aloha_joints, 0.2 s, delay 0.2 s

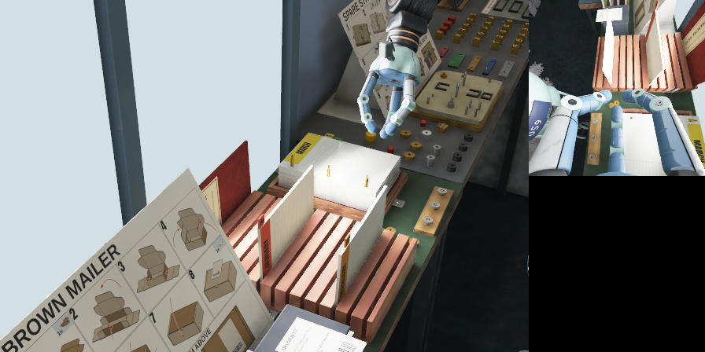R joints 5 21 114 43 69 -17, 359 125 217, -27 65 -71, 89 -10 -44, 19, tips 0 -17 146, 15 9 147, -15 9 146. Torso joints 289. Base. Camera -257 1131 894, 55 -62 -56, -74 -67 0
[0.089, 0.372, 1.998, 0.747, 1.205, -0.301, 0.13, 0.000, -0.017, 0.146, 0.015, 0.009, 0.147, -0.015, 0.009, 0.146, 0.289, 0.000, 0.000, 0.000]

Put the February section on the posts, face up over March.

[-0.152, 0.211, 2.127, 0.682, 0.976, -0.294, 0.13, 0.000, -0.018, 0.146, 0.014, 0.009, 0.147, -0.015, 0.008, 0.146, 0.289, 0.000, 0.000, 0.000]
